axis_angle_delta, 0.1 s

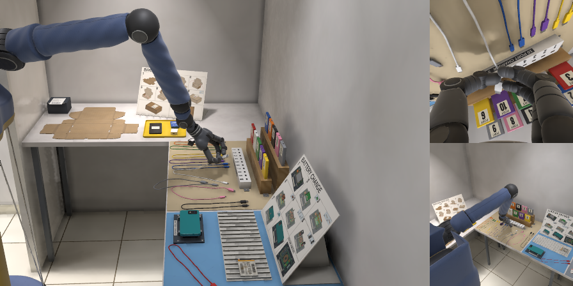R 217 -1083 84, 15 -64 -75, 89 -25 39, 0, tips 0 -13 159, 15 2 159, -15 12 160. Base. Camera -1655 -1013 1012, 91 -2 -42, -1 -100 3

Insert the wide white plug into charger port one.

position: 2.2 -0.4 0.3; rotation: -0.73 0.45 0.51 18.5; thumb: 0.0 0.6 -0.4; index: 0.0 -0.4 -0.2; middle: 0.0 -0.6 -0.3
base: 0.0 0.0 0.0
